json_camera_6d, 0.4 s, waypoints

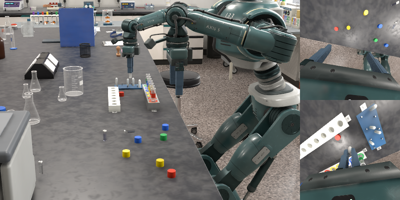R -93 -142 2163, 0 95 30, 22 -30 93, 10. L 79 -44 1374, 0 95 30, -9 -30 95, 110. Base. Camera 613, 0 -96 -29
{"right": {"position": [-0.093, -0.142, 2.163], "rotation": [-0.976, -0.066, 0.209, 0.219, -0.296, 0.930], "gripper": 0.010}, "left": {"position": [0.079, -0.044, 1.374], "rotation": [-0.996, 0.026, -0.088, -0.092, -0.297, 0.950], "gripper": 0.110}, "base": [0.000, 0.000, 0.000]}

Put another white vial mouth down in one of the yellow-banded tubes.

{"right": {"position": [-0.025, -0.130, 2.058], "rotation": [-1.000, 0.004, 0.004, 0.002, -0.294, 0.956], "gripper": 0.007}, "left": {"position": [0.079, -0.043, 1.375], "rotation": [-0.996, 0.026, -0.088, -0.092, -0.297, 0.950], "gripper": 0.110}, "base": [0.000, 0.000, 0.000]}
